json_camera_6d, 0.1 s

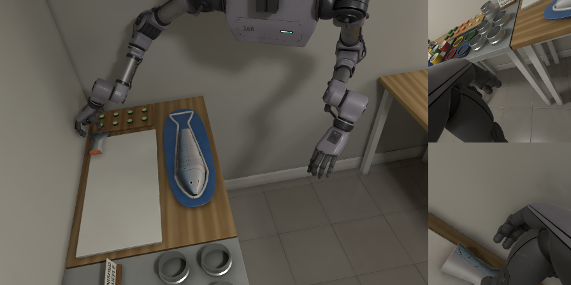R -529 -44 1477, 9 73 68, -99 16 -4, 50, tips 15 14 125, 23 79 126, 5 79 125, -11 40 66, -27 37 59. L 373 67 1178, 8 73 68, 72 -51 47, 96, tips 15 12 123, 26 -105 124, 5 -106 125, -16 -106 122, -40 -102 103. Base. Camera 1027, -8 -73 -68
{"right": {"position": [-0.529, -0.044, 1.477], "rotation": [0.133, 0.663, -0.737, -0.987, 0.156, -0.038], "gripper": 0.050, "thumb": [0.015, 0.014, 0.125], "index": [0.023, 0.079, 0.126], "middle": [0.005, 0.079, 0.125], "ring": [-0.011, 0.040, 0.066], "little": [-0.027, 0.037, 0.059]}, "left": {"position": [0.373, 0.067, 1.178], "rotation": [-0.686, -0.455, 0.568, 0.724, -0.509, 0.466], "gripper": 0.096, "thumb": [0.015, 0.012, 0.123], "index": [0.026, -0.105, 0.124], "middle": [0.005, -0.106, 0.125], "ring": [-0.016, -0.106, 0.122], "little": [-0.040, -0.102, 0.103]}, "base": [0.000, 0.000, 0.000]}

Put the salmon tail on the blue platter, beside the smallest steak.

{"right": {"position": [-0.529, -0.044, 1.477], "rotation": [0.131, 0.668, -0.733, -0.988, 0.152, -0.038], "gripper": 0.050, "thumb": [0.015, 0.014, 0.125], "index": [0.024, 0.079, 0.126], "middle": [0.005, 0.079, 0.125], "ring": [-0.012, 0.040, 0.065], "little": [-0.027, 0.038, 0.058]}, "left": {"position": [0.373, 0.067, 1.177], "rotation": [-0.686, -0.455, 0.568, 0.724, -0.509, 0.466], "gripper": 0.096, "thumb": [0.015, 0.012, 0.123], "index": [0.026, -0.105, 0.124], "middle": [0.005, -0.106, 0.125], "ring": [-0.016, -0.106, 0.122], "little": [-0.040, -0.102, 0.103]}, "base": [0.000, 0.000, 0.000]}
